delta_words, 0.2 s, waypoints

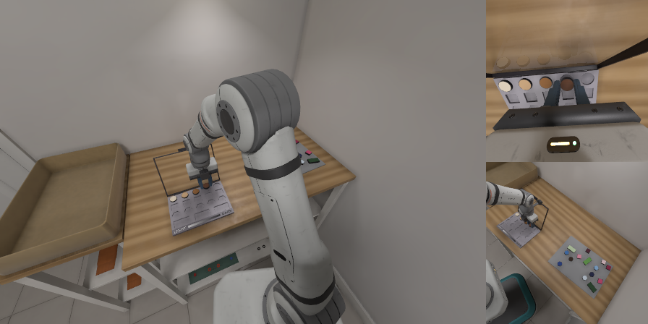R -157 570 466, -1 100 0, 92 0 40, 27. Base. Camera 1408, 0 69 73, 100 0 0

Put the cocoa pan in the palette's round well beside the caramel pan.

R down 1 close 4 B500500500
